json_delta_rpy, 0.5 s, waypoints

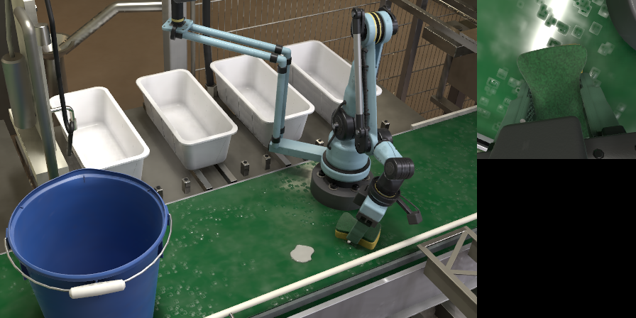R 154 65 22, -5 -28 -96, -99 15 1, 49. Camera 1304 92 1058, -77 -22 -60, -30 95 4

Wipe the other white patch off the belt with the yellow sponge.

{"arm": {"position": {"x": 59.0, "y": -61.2, "z": -1.2}, "rotation": {"roll": -0.3, "pitch": -0.4, "yaw": 0.1}, "grip": 0.50}}
